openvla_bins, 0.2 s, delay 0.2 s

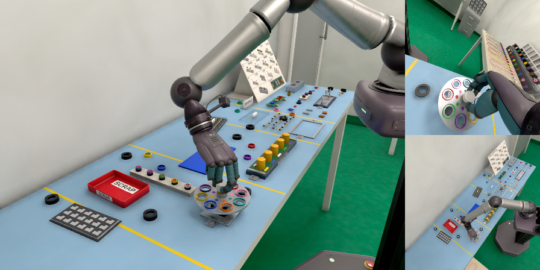R 46 119 788, 0 91 41, 64 31 -70, 20, tips 14 28 124, 25 65 126, 5 62 125, -10 40 61, -21 40 55. Base. Camera 517, 0 -91 -41

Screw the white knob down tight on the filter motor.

128 128 128 128 198 159 15 129 132 125 128 127 128 128 127 127 128 128 127 128 129 127 128 128 128
